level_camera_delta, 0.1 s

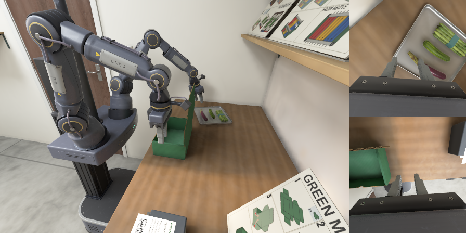R -46 359 475, 0 100 0, -22 0 -98, 30. L 176 475 1062, 29 95 10, 54 -8 -84, 50. Base. Camera 1381, 0 50 87, 100 0 0

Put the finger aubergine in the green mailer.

R500500500500500500500 L506496472490459508500
